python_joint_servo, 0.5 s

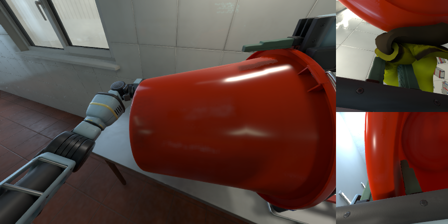R joints 131 73 -83 118 -26 39 47, 435 -169 548, 25 96 -15, -6 -14 -99, 30. L joints 87 9 -32 44 125 -85 9, 628 25 353, -17 -99 4, 2 -5 -100, 20. Torso joints 442. Base. Head 0 40. Camera 179 0 614, 77 0 -64, 0 -100 0
right.servo_j([2.291, 1.277, -1.451, 2.058, -0.458, 0.679, 0.827])
right.gripper.move(0.030)
left.servo_j([1.516, 0.166, -0.559, 0.769, 2.178, -1.478, 0.165])
left.gripper.move(0.020)
torso.move(0.442)
base.move(0.000, 0.000, 0.000)
head.move(0.001, 0.697)

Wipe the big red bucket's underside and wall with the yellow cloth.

right.servo_j([2.266, 1.293, -1.439, 2.085, -0.443, 0.611, 0.781])
right.gripper.move(0.000)
left.servo_j([1.414, 0.175, -0.585, 0.795, 2.189, -1.462, 0.414])
left.gripper.move(0.011)
